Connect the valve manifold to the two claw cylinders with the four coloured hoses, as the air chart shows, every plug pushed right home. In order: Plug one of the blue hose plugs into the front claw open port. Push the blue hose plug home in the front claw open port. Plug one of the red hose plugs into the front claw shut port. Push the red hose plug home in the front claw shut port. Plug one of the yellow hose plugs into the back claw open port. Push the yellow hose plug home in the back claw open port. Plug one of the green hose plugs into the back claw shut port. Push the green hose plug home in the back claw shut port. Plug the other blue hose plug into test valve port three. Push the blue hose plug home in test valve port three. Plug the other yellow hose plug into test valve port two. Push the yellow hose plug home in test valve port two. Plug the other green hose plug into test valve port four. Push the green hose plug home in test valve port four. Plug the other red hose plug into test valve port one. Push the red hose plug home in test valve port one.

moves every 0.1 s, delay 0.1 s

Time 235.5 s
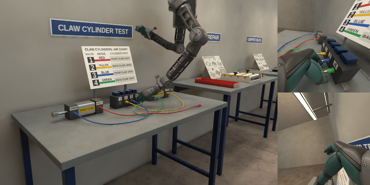C512 R510475688511542410429440463096t515488623i521606624m504606625r487607622e595505777 L504593611456574551575499566016t515475624i515431626m506456574r490460566e594485592

L518486497500514500500
L526490502500516500500
L532494505501518500500
L537499510501518500500
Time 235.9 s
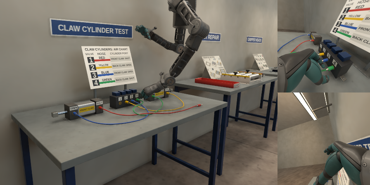C512 R510475688511542410429440464096t515488623i521606624m504606625r487607622e595505777 L512588610467574559586498550016t515475624i515431626m506456574r490460566e589475579

L540503514500518501500
L543506518500518501500
L544508518500518501500
L545508515500518501500
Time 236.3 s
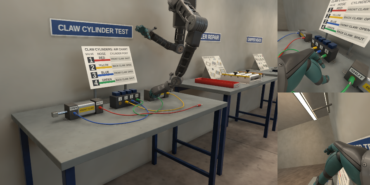C512 R510475688511542410429440464096t515488623i521606624m504606625r487607622e595505777 L530589616483574565597499526016t515475624i515431626m506456574r490460566e584470574

L546507512501519501500
L546506506501519501500
L545505500500518501500
L545503493500518501500
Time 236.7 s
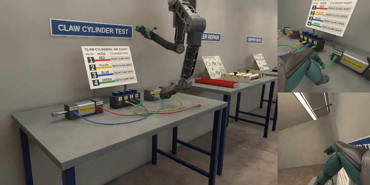C512 R510475688511542410429440464096t515488623i521606624m504606625r487607622e595505777 L553592621502573568600501495016t515475624i515431626m506456574r490460566e582471574

L544501488500518501500
L542500484500518501500
L543499481501518500500
L541499480501518499500
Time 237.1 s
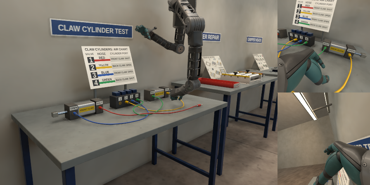C512 R510475688511542410429440464096t515488623i521606624m504606625r487607622e595505777 L570592616517574565596503472016t515475624i515431626m506456574r490460566e581471574

L538499480501518499500
L535501482501518499500
L533502486501518499500
L529504491500518499500
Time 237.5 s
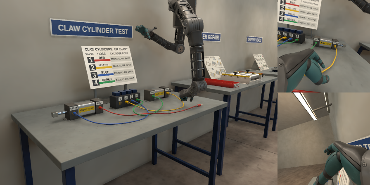C512 R510475688511542410429440464096t515488623i521606624m504606625r487607622e595505777 L590592606536572559583503445016t515475624i515431626m506456574r490460566e579474576

L524506495500518498500
L517506499500516497500
L511506501500513497500
L507505502500510498500
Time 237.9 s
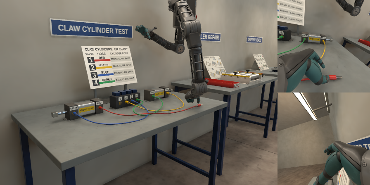C512 R510475688511542410429440464096t515488623i521606624m504606625r487607622e595505777 L599594604550571549569501428016t515475624i515431626m506456574r490460566e577477577

L505504502500507499500
L502502502500504499500
hold
L499500500
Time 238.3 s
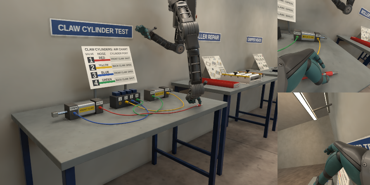C512 R510475688511542410429440464096t515488623i521606624m504606625r487607622e595505777 L602595605557570544561500421016t515475624i515431626m506456574r490460566e575478578

hold
hold
L503504504500502500500
L505508509500503500500
L507512510
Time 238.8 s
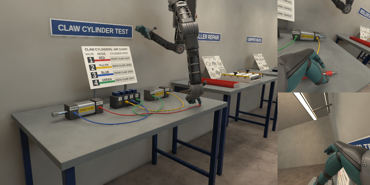C512 R510475688511542410429440464096t515488623i521606624m504606625r487607622e595505777 L602596605558570542559500419016t515475624i515431626m506456574r490460566e575479579

L507513506
L505511503
L501509501
L500505500
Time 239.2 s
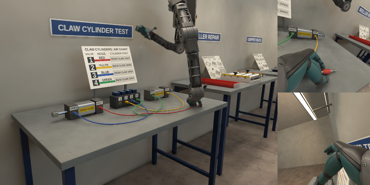C512 R510475688511542410429440464096t515488623i521606624m504606625r487607622e595505777 L604601608558569542559500419016t516475624i516432626m506456574r490460566e577486586

hold
hold
L500501500t498497501i499505500
L500499500
Lt498496500i499506500
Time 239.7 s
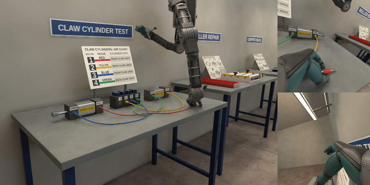C512 R510475688511542410429440464096t515488623i521606624m504606625r487607622e595505777 L604601608558569542559500419015t516474625i516433626m506456574r490460566e577485585

L500500500500500500500t499493500i500507500
Li500506500
Lt499494500i501507500
Lt499498499
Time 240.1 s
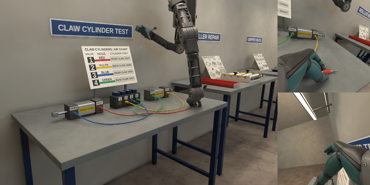C512 R510475688511542410429440464096t515488623i521606624m504606625r487607622e595505777 L604601608558569542559500419006t516469625i515440626m506456574r490460566e577485585

Lt500487495i502513495m500500499r500500499
L500499500t501477491i504522490m500500497r500500497
L498491498500497500500t501483495i503514494
L494482496500492500500m500500497r500500497
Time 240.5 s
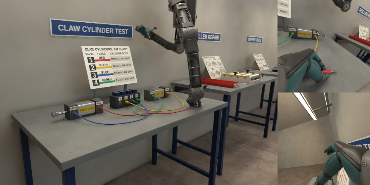C512 R510475688511542410429440464096t515488623i521606624m504606625r487607622e595505777 L604601608558569542559500419003t515468624i516442626m506456573r490460565e577485585

L487476492500488500500t502485495m500500497r500500497
L478475490501485500500m500500497
L468476487501483500500t503485495m500500497r500500497
L463479484500482500500t503484495i501516494m500500497r500499497
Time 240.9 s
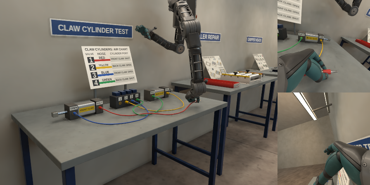C512 R510475688511542410429440464096t515488623i521606624m504606625r487607622e595505777 L597591605549569553573500432003t515467624i517442626m506456569r490460561e577472574

L459483482500481500500t503480493i502519492m500500497
L456486482501481501500t503477492i503521491m500500497r500499498
L454489483501481501500t504474490i505524489m500500497r500499498
L453491483500481500500t503476491i504522490
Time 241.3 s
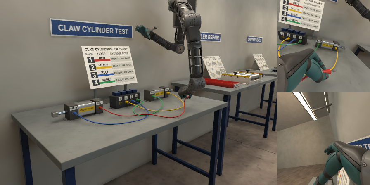C512 R510475688511542410429440464096t515488623i521606624m504606625r487607622e595505777 L580584599535570563587500451003t516467624i516442625m506456565r490459558e575467570

L452492482500481500500t503480493i504519492m500499498r500499499
L451494482500482500500t502483494i503516494r500499499
L451496483500482500500t502485495i500514495
L451497484500482500500e491497498
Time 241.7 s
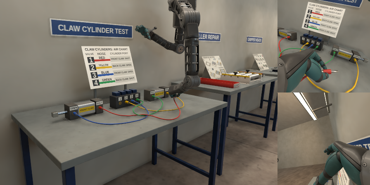C512 R510475688511542410429440464096t515488623i521606624m504606625r487607622e595505777 L559581591517570570597500477003t516467624i520443626m506455563r490458556e572464568

L451498484500482500500t503484495i501516494e491498498
L450499484500482501500t502485496i502514495e493500499
L451501485500482501500t501485495
L451502486499482500500t501484494i503516494
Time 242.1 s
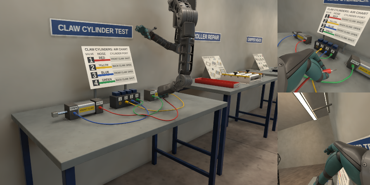C512 R510475688511542410429440464096t515488623i521606624m504606625r487607622e595505777 L537580585498569572600500503004t518467625i516442626m506455563r490457556e569463567

L450504487499482500500t500485495i502514495
L451505488500481500500t501482494i503517493
L451507490500481500500t500484495i503516494
L450509491499481500500t500481493i503519492
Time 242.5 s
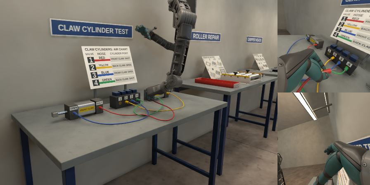C512 R510475688511542410429440464096t515488623i521606624m504606625r487607622e595505777 L512582578476569568594500533004t518467624i516442626m506455563r490457556e566467569

L451512494499481500500t501478492i504521491
L454514497500482500500t501475490i504524489
L461516501500484499500t501472488i505526487
L468516504499486499500t502469486i506529485
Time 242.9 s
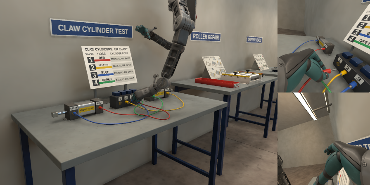C512 R510475688511542410429440464096t515488623i521606624m504606625r487607622e595505777 L493586576461569560584500555003t518467624i516442625m506455563r490457556e565473573

L479515506499489500500
L487513507500493500500i505529485
L494508504500496500500t502473489i505526488
L497502501t501481493i503518492r500499500
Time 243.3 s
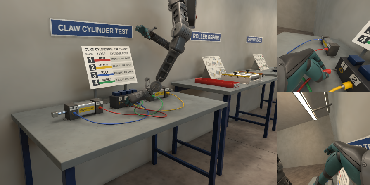C512 R510475688511542410429440463096t515488623i521606624m504606625r487607622e595505777 L483593578452570553574499568003t517466624i516443625m506455563r490457556e564482581

Lt500486495i502514495
hold
hold
Lt500486496
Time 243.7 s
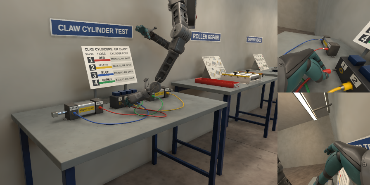C512 R510475688511542410429440464096t515488623i521606624m504606625r487607622e595505777 L482593578451570552573499569004t517467624i516442626m506455563r490456556e564483581

hold
hold
hold
hold
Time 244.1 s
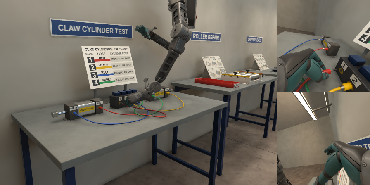C512 R510475688511542410429440464096t515488623i521606624m504606625r487607622e595505777 L482593578451570552573499569004t517468625i516442625m506455563r490456556e564483581

hold
hold
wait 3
L499500501498502499500
L497500503497504498500
